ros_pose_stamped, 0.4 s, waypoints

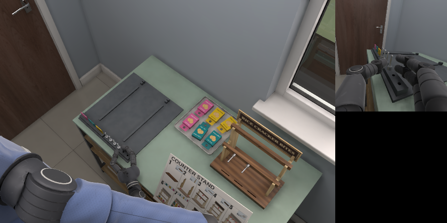R 491 -44 62, 59 81 0, 80 -59 11, 19, tips 0 -21 176, 15 20 178, -15 20 178. Base. Camera 19 -694 1620, 43 31 -85, 52 -85 -4
pose: {position: {x: 0.4908, y: -0.0444, z: 0.0624}, orientation: {x: -0.611, y: -0.352, z: -0.649, w: 0.284}}
gripper: {position: 0.0187}
thumb: {thumb_x: 0.0000, thumb_y: -0.0211, thumb_z: 0.1765}
index: {index_x: 0.0152, index_y: 0.0205, index_z: 0.1781}
middle: {middle_x: -0.0152, middle_y: 0.0198, middle_z: 0.1784}
base: {forward: 0.0000, left: 0.0000, turn_left: 0.000}

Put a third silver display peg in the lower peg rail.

pose: {position: {x: 0.4932, y: -0.0409, z: 0.0544}, orientation: {x: -0.613, y: -0.352, z: -0.649, w: 0.283}}
gripper: {position: 0.0188}
thumb: {thumb_x: 0.0000, thumb_y: -0.0211, thumb_z: 0.1766}
middle: {middle_x: -0.0152, middle_y: 0.0198, middle_z: 0.1785}
